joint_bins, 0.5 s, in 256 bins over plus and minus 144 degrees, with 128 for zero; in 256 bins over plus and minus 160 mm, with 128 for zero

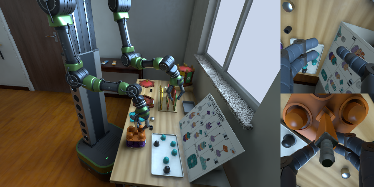R joints -18 -3 94 -21 -59 -145, 491 -126 95, -3 0 -100, -98 21 3, 17, tips 0 -17 145, 12 16 146, -12 18 146. L joints -13 9 97 -24 -72 -125, 592 127 203, 13 -17 -98, 79 61 0, 30, tips 0 24 146, 12 -23 146, -12 -23 147. Torso joints 724. Base. Camera 809 -675 722, -44 73 -53, 85 53 3

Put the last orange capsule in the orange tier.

128 128 129 128 127 128 4 128 128 128 128 128 128 128 128 128 128 128 128 128 128 128 61 128 128 128 128 128 128 128 128 128 128 128 128 128
